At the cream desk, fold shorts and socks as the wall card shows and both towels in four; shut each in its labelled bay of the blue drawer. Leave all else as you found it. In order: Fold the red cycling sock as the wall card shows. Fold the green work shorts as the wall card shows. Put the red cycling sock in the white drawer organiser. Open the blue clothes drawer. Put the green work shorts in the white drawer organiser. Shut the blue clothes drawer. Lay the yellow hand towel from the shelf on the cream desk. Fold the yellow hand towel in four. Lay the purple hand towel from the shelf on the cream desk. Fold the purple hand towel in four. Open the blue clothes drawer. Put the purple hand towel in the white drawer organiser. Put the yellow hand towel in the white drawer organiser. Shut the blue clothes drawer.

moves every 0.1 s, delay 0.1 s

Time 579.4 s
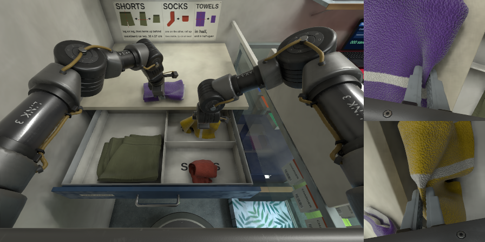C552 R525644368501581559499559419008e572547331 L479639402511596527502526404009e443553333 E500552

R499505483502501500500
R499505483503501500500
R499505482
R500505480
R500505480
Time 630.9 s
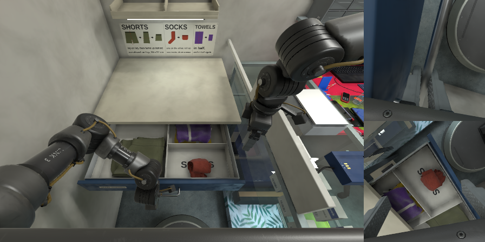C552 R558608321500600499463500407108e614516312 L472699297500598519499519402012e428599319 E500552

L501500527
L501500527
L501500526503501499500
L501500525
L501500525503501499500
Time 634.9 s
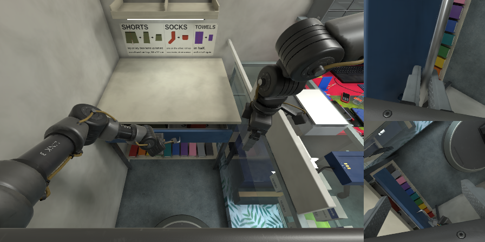C552 R558608321500600499463500407108e614516312 L473698371500579561499561421012e430594323 E500552

L503499516
hold
hold
hold
hold
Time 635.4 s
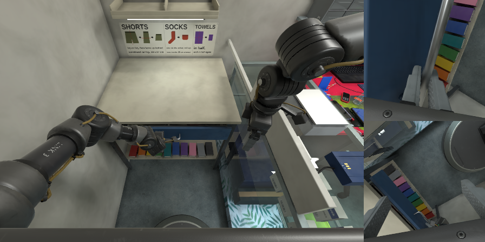C552 R558608321500600499463499407108e614516312 L473698375500576565500565424012e431595322 E500552

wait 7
L503499506
L503499508
L503499511e500503499
L503499512e499504498
L503499512e499504498
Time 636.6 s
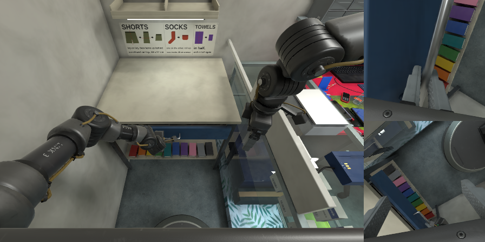C552 R558608321500600499463500407108e614516312 L473698376500576565499565424012e430595322 E500552

L503499512e500503498
L503499512e501503498
L503499512e500504497
L503499512
L503499512
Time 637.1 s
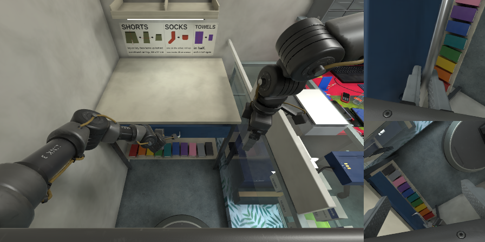C552 R558608321500600499463500407108e614516312 L473698379500576565499565424012e429598320 E500552

L503499512
L503499511
L503499511
L503499511
L503499512
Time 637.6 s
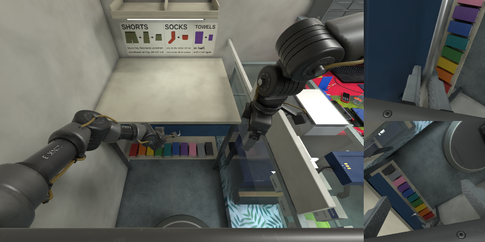C552 R558608321500600499463500407108e614516312 L473698382500576565499565424012e431598320 E500552

L503499511
L502499512
L502499513
L500501501500500500500
L501500501501501500500
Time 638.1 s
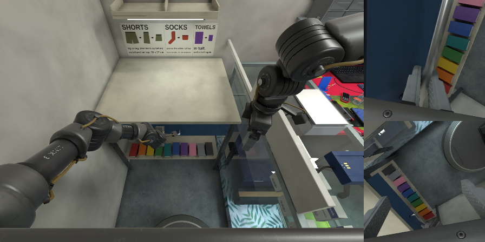C552 R558608321500600499463499407108e614516311 L473698382500576565500565424012e431598320 E500552

L502500501
hold
hold
hold
L500501501500500500500
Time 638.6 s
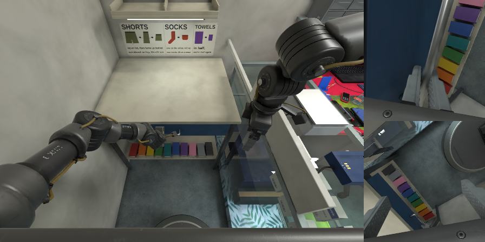C552 R558608321500600499463499407108e614516311 L473698382501576565500565424012e430598320 E500552

hold
hold
hold
hold
hold
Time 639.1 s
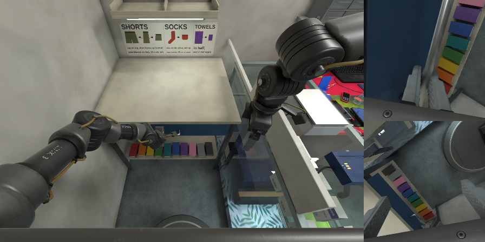C552 R558608321500600499463499407108e614516311 L473698382501576565500565424012e430598320 E500552

hold
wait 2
L500500501500500500516
L502500501501501500500
L502499501
hold
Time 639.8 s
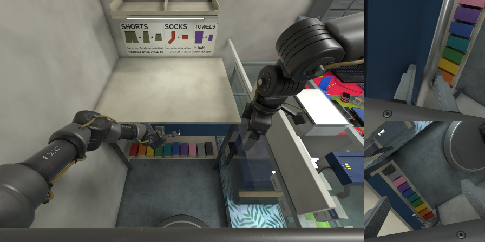C552 R558608321500600499463499407108e614516311 L473698382501575566499566425028e430598320 E500552

hold
hold
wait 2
L500496499
L500488495
L500482490
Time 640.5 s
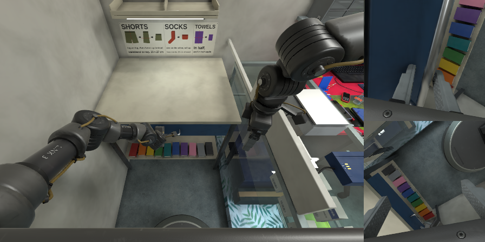C552 R558608321500600499463499407108e614516311 L473696382501575566499566425028e429597320 E500552

L500482485
L500484483
L500485483
L500488486
L500493492
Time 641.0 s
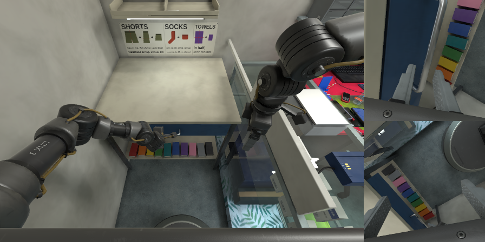C552 R558608321500600499463499407108e614516311 L473688374501575566499566425028e421592322 E500552

hold
hold
hold
hold
L497490489496500500540e492492502
L494479478492500500540e482485503
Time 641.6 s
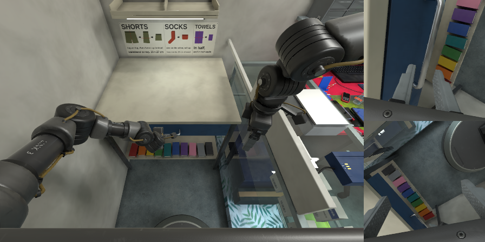C552 R558608321500600499463499407108e614516311 L473687372501577564499564424028e420591322 E500552

L492472472490500500540
L491472471490500500540
L491472472490500500540
L491472472490500501540
L492472472489500501531e492481505
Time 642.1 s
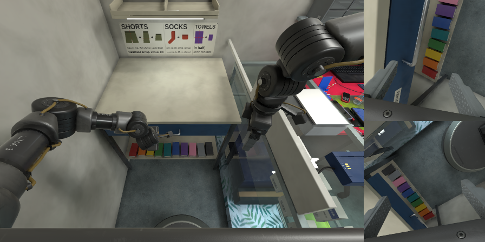C552 R558608321500600499463499407108e614516311 L469673358501586551499551414093e410584322 E500552

L492472472489500501500e494479506
L492473473489500500500e495476506
L492475474489500500500e497474506
L492475476490500500500e500465508
L493474475489500501500e504457510
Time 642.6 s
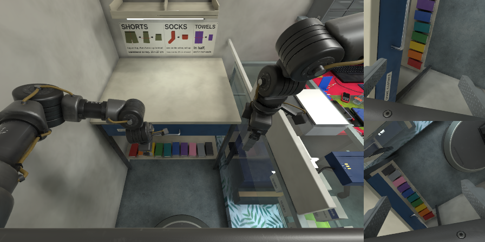C552 R558609321500600499463499407108e614516311 L465659344501594534498534406110e408572326 E500552

L493475476489500501500e505453509
L493474476489499501500e502458506
L492475475489499500500e494468501
L492475475489500500500e494469500
L492475475489500500500e496467499
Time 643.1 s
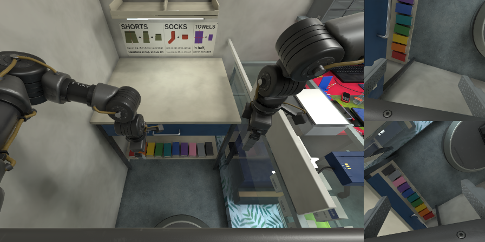C552 R558608321500600499463499407108e614516311 L461647334501598518498518402110e407553328 E500552

L494476477490500500500e497469498
L496484485493500500500e495482497
L498494493
hold
hold
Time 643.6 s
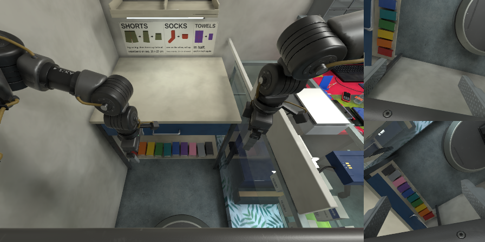C552 R558607321500600499463499407108e614515311 L459639327500600509498509400110e406543327 E500552

hold
hold
hold
hold
hold
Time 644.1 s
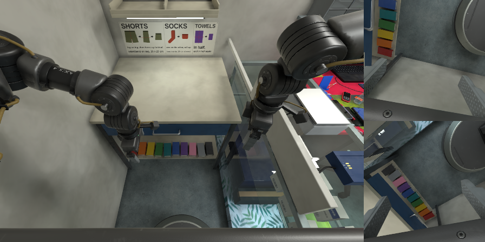C552 R558607321500600499463499407108e614515311 L459639327500600509498509400110e406543327 E500552

hold
hold
hold
hold
hold
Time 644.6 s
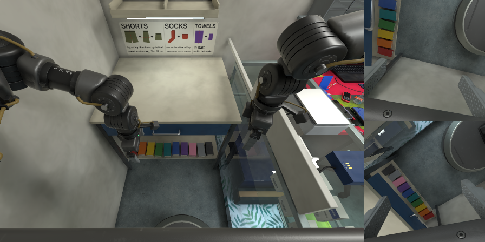C552 R558607321500600499463499407108e614515311 L460639327500600509498509400110e406543327 E500552

done
